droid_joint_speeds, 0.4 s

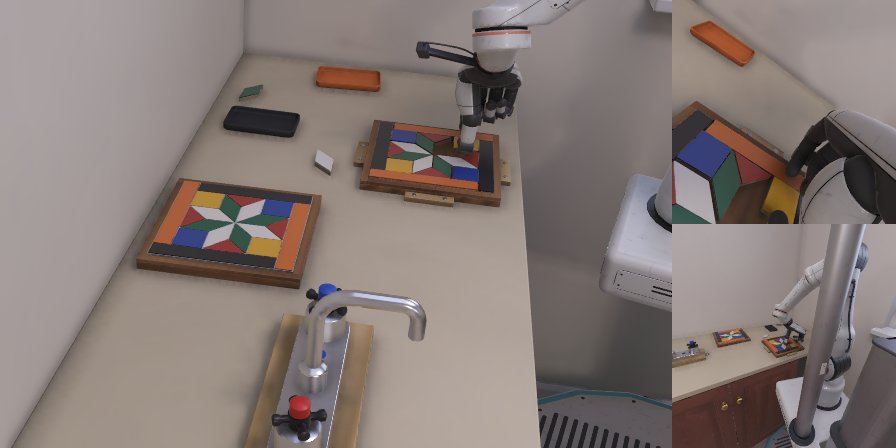R joints -16 1 132 -63 68 102, 473 -17 27, 1 1 -100, 24 -97 -1, 27, tips 23 33 155, 23 100 157, 9 62 102, -14 57 91, -30 55 83. Torso joints 495. Base. Camera 167 1438 768, 29 -79 -54, -92 -39 7

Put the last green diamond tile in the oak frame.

[0.11, -0.06, -0.20, 0.02, -0.14, -0.25, 0.68, -0.001, -0.029, 0.051, -0.004, 0.026, 0.049, 0.000, 0.000, 0.006, 0.000, 0.000, 0.002, 0.000, -0.001, 0.005, 0.000, 0.000, 0.000, 0.000]
